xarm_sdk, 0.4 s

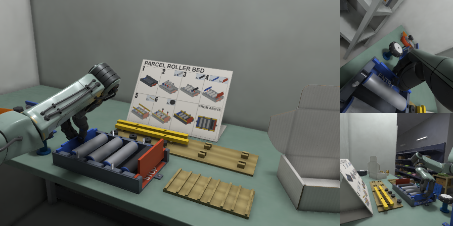R 564 119 877, 22 8 -97, -13 99 5, 2, tips 19 44 148, 30 65 150, 9 65 149, -13 52 68. Camera 15 -529 1283, 81 46 -35, 51 -86 6
arm.set_servo_cartesian([564.2, 118.7, 877.1, 177.0, 13.0, -173.3])
arm.set_gripper_position(13)
arm.move_thumb(19.3, 44.2, 147.9)
arm.move_index(30.1, 64.9, 149.8)
arm.move_middle(8.8, 65.2, 149.1)
arm.move_ring(-13.3, 52.2, 67.7)

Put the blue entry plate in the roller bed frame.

arm.set_servo_cartesian([564.5, 118.7, 869.1, 177.0, 13.1, -173.3])
arm.set_gripper_position(0)
arm.move_thumb(21.3, 67.1, 138.9)
arm.move_index(27.8, 53.0, 144.9)
arm.move_middle(6.9, 54.5, 143.7)
arm.move_ring(-13.3, 52.3, 67.7)
